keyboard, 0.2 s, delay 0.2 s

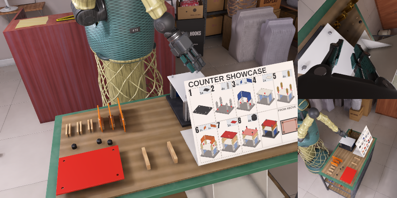R 170 509 990, 57 80 -18, 48 -50 -71, 34. Camera 1491, -4 56 83, 100 8 0

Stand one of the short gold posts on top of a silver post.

> d14 w9 i3 e4 j5 x1
